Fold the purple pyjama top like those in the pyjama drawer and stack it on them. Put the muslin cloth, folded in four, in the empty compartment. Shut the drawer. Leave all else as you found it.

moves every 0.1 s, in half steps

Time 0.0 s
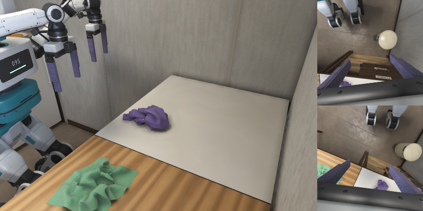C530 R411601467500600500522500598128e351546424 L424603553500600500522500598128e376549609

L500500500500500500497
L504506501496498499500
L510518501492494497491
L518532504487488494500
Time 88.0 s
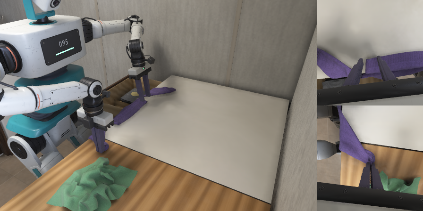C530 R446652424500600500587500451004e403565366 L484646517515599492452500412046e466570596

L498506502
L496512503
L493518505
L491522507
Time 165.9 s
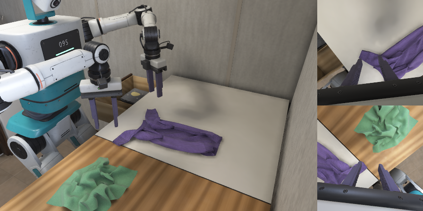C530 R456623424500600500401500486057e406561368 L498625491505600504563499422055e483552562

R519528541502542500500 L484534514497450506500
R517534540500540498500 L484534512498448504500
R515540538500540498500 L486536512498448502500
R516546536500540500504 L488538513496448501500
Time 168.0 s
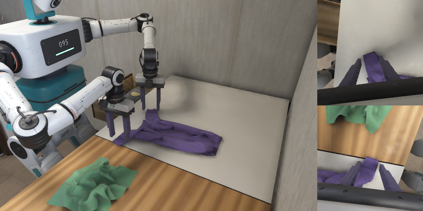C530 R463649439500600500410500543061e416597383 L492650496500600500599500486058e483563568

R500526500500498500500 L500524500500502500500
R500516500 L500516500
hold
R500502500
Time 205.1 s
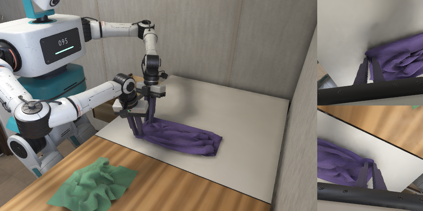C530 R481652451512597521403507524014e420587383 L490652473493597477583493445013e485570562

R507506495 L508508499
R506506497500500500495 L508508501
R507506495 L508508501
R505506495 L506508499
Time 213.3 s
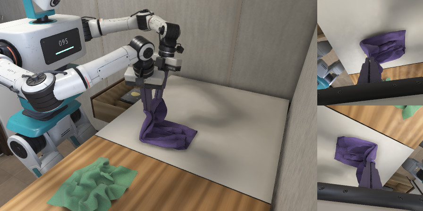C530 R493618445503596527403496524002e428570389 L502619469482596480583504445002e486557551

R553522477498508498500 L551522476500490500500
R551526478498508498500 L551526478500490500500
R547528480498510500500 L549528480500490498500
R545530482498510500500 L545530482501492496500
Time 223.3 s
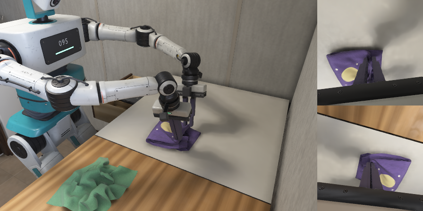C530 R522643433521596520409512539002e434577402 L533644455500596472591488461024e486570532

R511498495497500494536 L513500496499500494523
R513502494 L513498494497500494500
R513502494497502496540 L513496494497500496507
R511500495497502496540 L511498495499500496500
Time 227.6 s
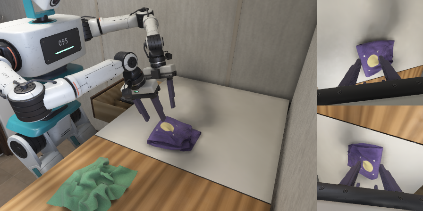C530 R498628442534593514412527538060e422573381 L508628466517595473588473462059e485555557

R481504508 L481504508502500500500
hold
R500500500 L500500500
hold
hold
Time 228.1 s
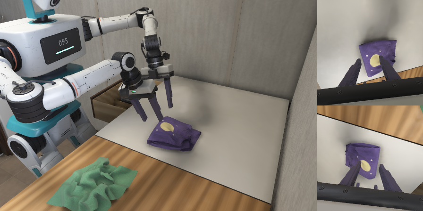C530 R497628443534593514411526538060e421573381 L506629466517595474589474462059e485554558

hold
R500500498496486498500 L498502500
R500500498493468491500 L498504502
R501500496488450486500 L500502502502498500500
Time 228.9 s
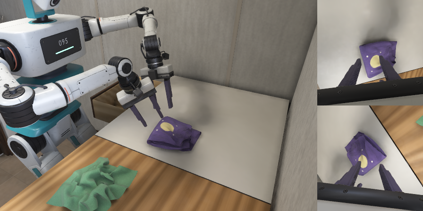C530 R497628442537590522414542471060e417573376 L507629467518595476589474463059e485554557

R500504498482432484500 L500500500502498500500
R500504500480432481500e493496493 L500502500504498499500
R498504498478432479497 L500502500504498499497
R498504498477432477500
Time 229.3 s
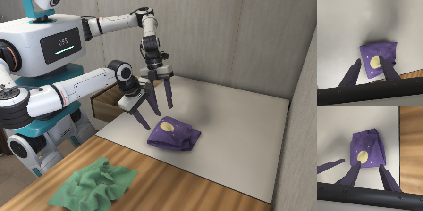C530 R497629441537589527447544427060e415573374 L506629467519596478589474463059e485554555

R500504500477434477500 L500502502502498498500
R500504500477434477500 L498504502504498499500
R500504500479434477500 L498506500504498499500
R500506500477434477500 L498506500504498499500
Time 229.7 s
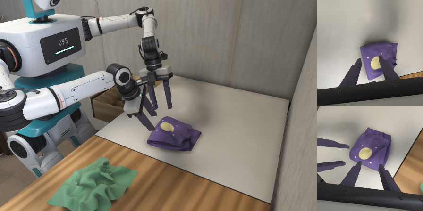C530 R497630441538587531497535406057e413574373 L506630467520596481590474464056e485553554

R500506500477434477500 L498508500502498498500
R500506502475434477500 L498508500502498498500
R500506502475436475500 L498508498504498499500
R502506502475436475497 L499508496504498499500
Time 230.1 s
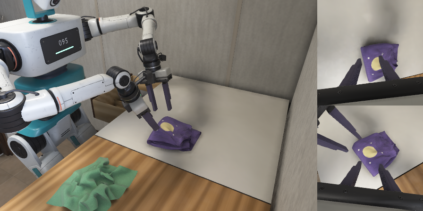C530 R497631442538586533547513413057e412575372 L506632467522596484590474465056e485553552

R502506502473436474497 L497508494504498499500
R501508504473436474500e502494500 L497510494
R501510504473436476500 L497512494504498499497e500498482
R501514504477442477500 L499518496504496499500e501498480
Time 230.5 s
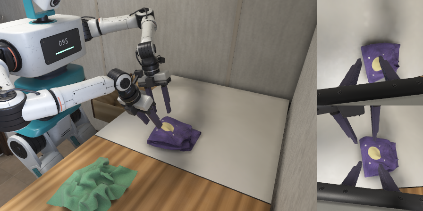C530 R497633442538586534582486445054e413574372 L505634465523597487590474465056e485554548

R501520504480452481500 L501524496504496499495
R503532504486466486500 L500534498504498499500
R503540504491480493500 L502540500504500499500
R500540502 L502540500504500499500
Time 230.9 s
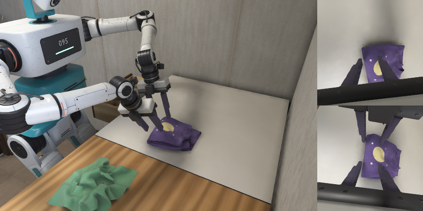C530 R497641443537586535591474466054e413577373 L505642465524597491590475466051e486556544

R500532500500500498497 L500536498
R500524498500500498497 L498526500
R500516500500500500500 L500516502
L500508500
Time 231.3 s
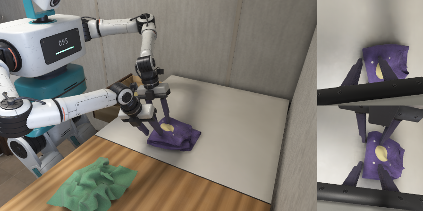C530 R497645443538586535590474466051e413580374 L505647465524597491590474466051e486559542

R500502500
L500500500
hold
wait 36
R500502500 L498504500
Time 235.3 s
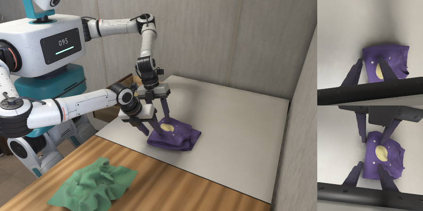C530 R497645443538586535590474466051e413580374 L505647465524597491590474466051e486559542

R500504500 L498508500
R500508500 L500510500
R502512500 L502510500
R502514500 L502510500
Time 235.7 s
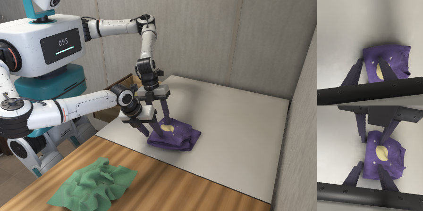C530 R498647443538586535590474466051e413580374 L505649465524597491590474466051e486560542

R500514500 L502510500
R500510500 L500508498
R500508500 L500506498
L502504500
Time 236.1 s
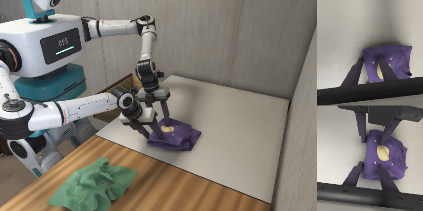C530 R498649443538586535590474466051e413582374 L506650465524597491590474466051e486561542

hold
hold
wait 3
R502500498500500500495 L502502500500500500495
R504502499500500500490 L504502499500500500489
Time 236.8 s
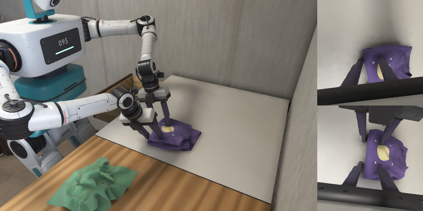C530 R498649443538586535590474466051e413582374 L506651465524597491590474466051e486561542

R506502499 L504502499
R506502499500500500485 L504502497500500500483
R504500499 L504502497
R504502499500500502494 L504500499500500500494
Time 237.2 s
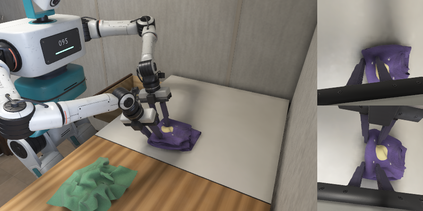C530 R499649443538586535590474466029e413582375 L507651464525597491590474466029e486561541

R506502497 L504500499
R506502497500500500494 L506502499500500500494
R504502497 L506502497
R504504497500500500493 L506502499500500502494
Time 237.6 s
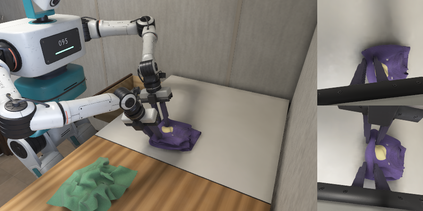C530 R500649442538586535590474466018e414582375 L508651464524597491590474466018e486562541

R506504497 L506502499
R506506497500500500493 L506502499500500500494
R504506497 L504502499
R504506497498502502494 L506504499500498500495
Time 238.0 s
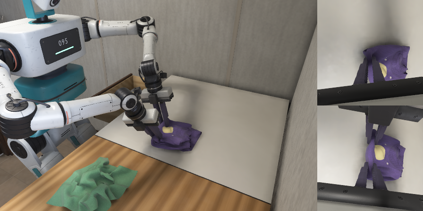C530 R501649442538585535590474466012e414582376 L509651464524597491590474466011e486562541

R504506497 L506504499
R505508495500500500494 L506504499500500500495
R507508495500500500494 L506504499502500500495
R505508495500500502495 L506506499502500500500
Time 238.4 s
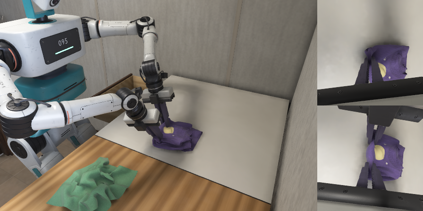C530 R502649442538585535590474466010e415582376 L510650463524597491590474466008e486562540

R502508496498500502495
R502508496498500500495
hold
hold
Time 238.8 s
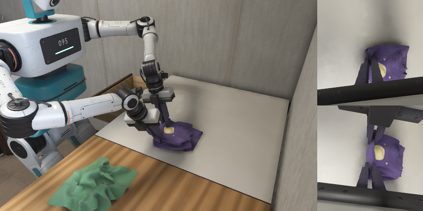C530 R502649442538585535590473466010e415582376 L510650463524597491590474466008e486562540

R500508498500502502500
hold
hold
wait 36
R500496498500500500500 L500496502500500500500
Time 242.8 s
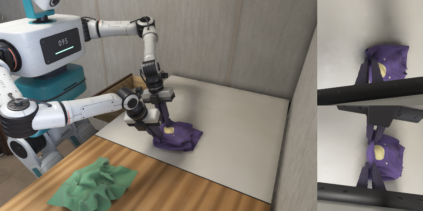C530 R502649442538586535590474466010e415582376 L510650463524597491590474466008e486562540

R500484500498500498500 L498484502500500498500
R498474500499500496500 L498472502499500496500
R498468498497500494500 L500462502497500494500e498474512
R498462498 L500458502499500494500e497468508
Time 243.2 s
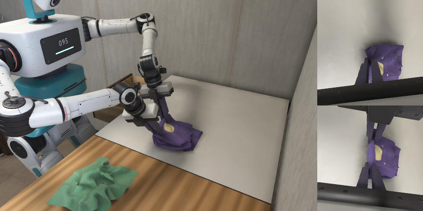C530 R502643442541585533589470466010e414579375 L510644463528595489589470466008e486559542

R496462498499500496500 L500458502499500496500
R496462499499500496500 L498460502
R496462499 L498458502500500498500
R494460499498500498500 L496458501501500496500
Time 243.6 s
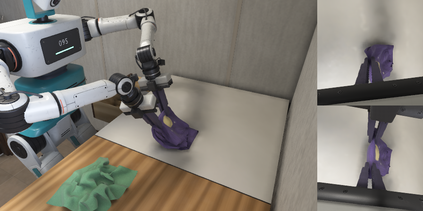C530 R501634442543584533588468466010e413576373 L509634463530595489589468466008e486553544

R494460499 L494460503
R494458501498500498500 L494458503498500498500
R494462503 L494460503
R494468501 L496468501500500498500
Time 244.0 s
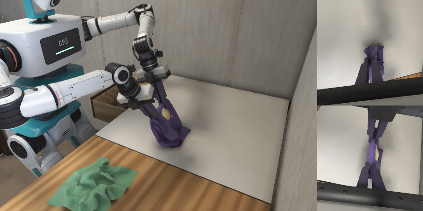C530 R500626442544584532588466467010e412572372 L508626464531594488588466467008e485549546

R496476499500500498500 L496478501
R498488500 L498488502
R500496500
hold
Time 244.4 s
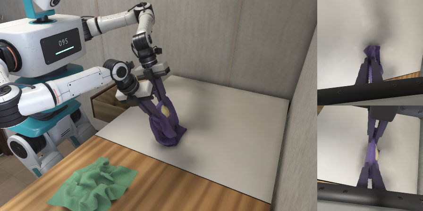C530 R499623442545583532588466467010e412570372 L507624464532594488588466467008e484547546

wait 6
L500500500
hold
hold
R500484502500502500500e502482500 L500486502500502500500
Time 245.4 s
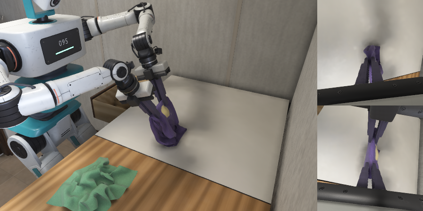C530 R499624442545583532588466467010e412570372 L507624464532594488588466467008e484548546

R498466504500504500500e502476500 L499470504500504500500
R497452510500506502500e507474505 L501454508500506502500
R498448516500508502500 L504446513502508502500
R501454524500512502500 L511452522502512502500
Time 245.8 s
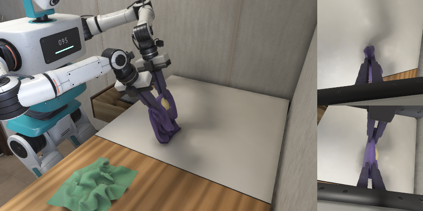C530 R499614444545584530587467463010e414565373 L508615466530595487587467463008e483544549

R502462531502514502500 L515460528502514502500
R507468543502514502500 L519468539500514500500
R510474552500516502500 L520474545500514500500
R512482550500514500500 L520484545502514502500
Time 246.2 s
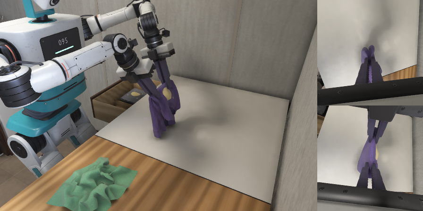C530 R500607453547585526583469453010e420560379 L512607473528595484583468454008e482543558

R509490537500510500500 L518490535502510502500
R506496519 L510496517
hold
R500500500
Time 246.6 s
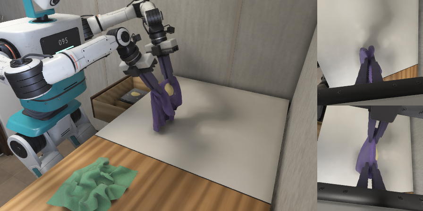C530 R502606458547585524581469450010e424558384 L514606478526595484581470450008e481543563

hold
hold
hold
B498500500
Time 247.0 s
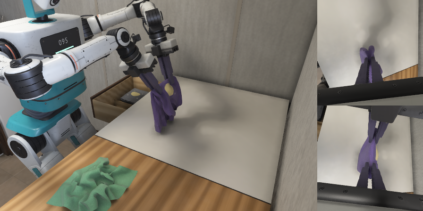C530 R502606458547585524581469450010e424558383 L514606478526595484581470450008e481543563

B489500500
B474500500
B460500500
B452500500
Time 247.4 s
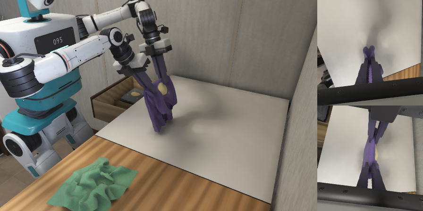C530 R493606462547585524581469450010e414558387 L505606482526595484581470450008e472543566

L498498502 B454500500
B464500500
B481500500
B495500504
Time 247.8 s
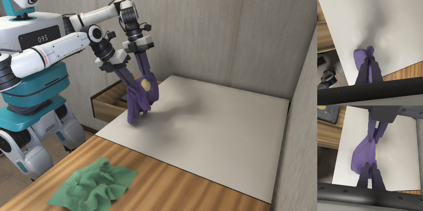C530 R477605468548584524581468450010e400558393 L489606488526595484581469450008e457543572

B501500513
B499500525
R498498504 L498498504 B496500538
L498498504 B493500549
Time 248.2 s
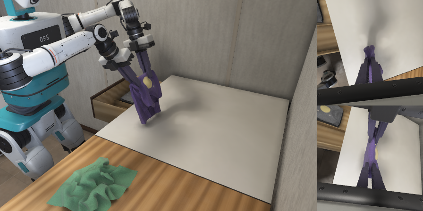C530 R479606477546585527584469456010e407558397 L490606498527595486584470456008e452543580

B492500558
L500500502 B491499565
R500498502 B491499571
L500498502 B490499575
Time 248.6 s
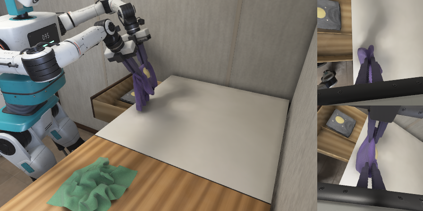C530 R478606504540585535591469472010e423558411 L485606526529595491591470473008e431543599

B490500576
L500500502 B490500575
B491499571
B492499566
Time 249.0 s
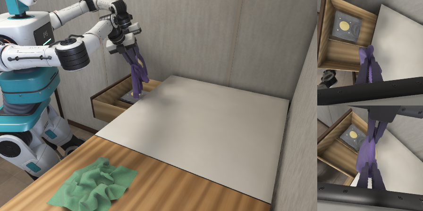C530 R471606534531585543595469494010e437558431 L472606557530595498595469494008e403543616

B493499559
B494500550
R500500498 B495500540
L502500498 B496500528
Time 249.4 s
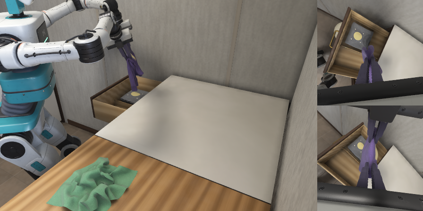C530 R462606553524585548595469508010e445558446 L459606576530595503595469509008e382543623

B498500516
R502500496 L502500496
hold
R500500498
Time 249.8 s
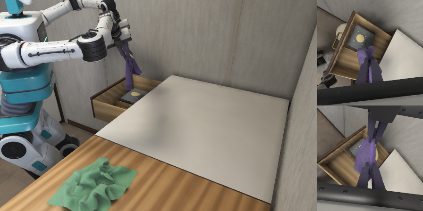C530 R460606556522585548594469511010e446558448 L457606579530595504595470512008e379543624

hold
hold
hold
hold
